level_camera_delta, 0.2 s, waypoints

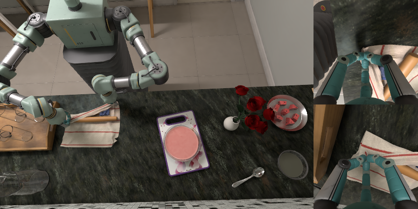R -548 944 263, 0 100 0, 100 0 3, 1, tips 0 -6 147, 7 6 147, -8 6 147. L -295 975 389, 0 100 0, 65 0 -76, 0, tips 0 2 145, 2 -7 144, -9 -7 143. Base. Camera 1899, -4 93 36, 100 4 0

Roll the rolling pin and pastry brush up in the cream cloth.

R500501500500500500533t500527481i470481473m532480472 L501494497500500500523t500479485i476519477m522514483 B500500500
